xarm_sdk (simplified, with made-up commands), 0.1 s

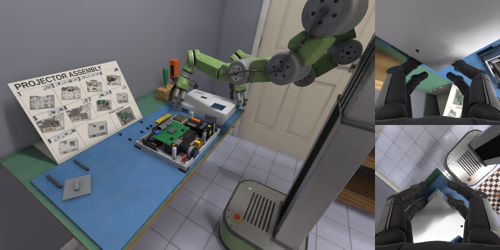R 357 -146 48, -14 -14 -98, -71 70 0, 40, tips 18 -28 147, 18 28 147, -18 29 146, -18 -29 147. L 649 87 54, 26 27 -93, -72 70 0, 42, tips 18 29 147, 18 -29 147, -18 -28 146, -18 28 147. Base. Camera 94 865 506, 43 -73 -53, -84 -54 6
right.set_servo_cartesian([357.2, -146.0, 47.9, 179.9, -11.7, -134.3])
right.set_gripper_position(267)
right.move_thumb(18.5, -27.9, 146.7)
right.move_index(18.4, 27.7, 146.5)
right.move_middle(-18.4, 28.8, 146.4)
right.move_ring(-18.4, -29.3, 146.6)
left.set_servo_cartesian([648.8, 86.6, 54.0, 179.9, 22.1, -134.4])
left.set_gripper_position(284)
left.move_thumb(18.3, 28.8, 146.9)
left.move_index(18.4, -29.3, 147.1)
left.move_middle(-18.4, -27.9, 146.5)
left.move_ring(-18.4, 27.7, 146.6)
base.move(0.0, 0.0, 0.0)

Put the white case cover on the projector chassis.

right.set_servo_cartesian([360.1, -142.3, 48.3, 179.9, -11.5, -134.2])
right.move_middle(-18.4, 27.9, 146.2)
right.move_ring(-18.4, -27.6, 146.3)
left.set_servo_cartesian([645.8, 83.1, 54.2, 179.9, 21.9, -134.5])
left.set_gripper_position(268)
left.move_thumb(18.5, 27.8, 147.1)
left.move_index(18.4, -28.1, 146.8)
left.move_middle(-18.4, -28.2, 146.5)
left.move_ring(-18.4, 27.6, 146.7)
